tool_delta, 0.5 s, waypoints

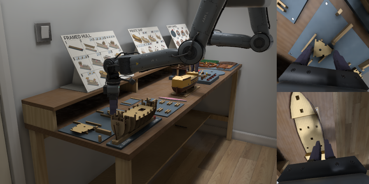R 340 334 1614, 0 100 -1, 86 0 -51, 16. L -117 434 1198, -1 100 0, 0 0 -100, 72. Base. Camera 1277, 0 28 96, 100 1 0

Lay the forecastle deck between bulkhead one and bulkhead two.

R500500500 L501499514500501500500 B500500500
